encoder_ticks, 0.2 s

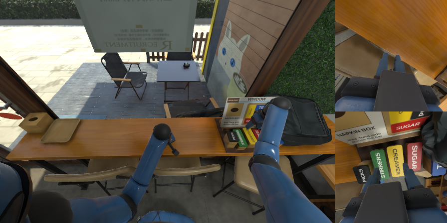R joints 25 43 68 5 -104 -32, 642 -455 1094, 15 2 -99, 15 -99 0, 60. L joints -24 8 118 -4 -110 55, 475 60 1063, 27 -4 -96, 53 -83 18, 19. Torso joints 816. Base. Camera 110 10 1741, 68 8 -73, 12 -99 0
2331,2532,2824,2103,870,1686,60,1778,2135,3387,1998,796,2674,19,816,0,0,2048

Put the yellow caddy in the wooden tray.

2336,2525,2804,2103,896,1678,60,1779,2134,3387,1999,797,2673,19,816,0,0,2048
